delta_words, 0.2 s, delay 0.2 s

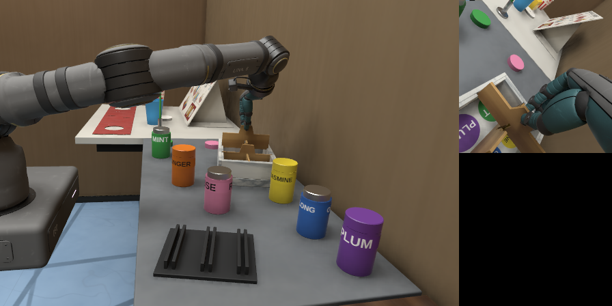R 56 176 843, 3 99 10, -21 -9 97, 0, tips 13 33 104, 17 45 105, 3 42 105. Base. Camera 293, 2 29 96, 100 -7 0

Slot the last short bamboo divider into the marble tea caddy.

R down 8t501526487i498484492m502488493 B500500500
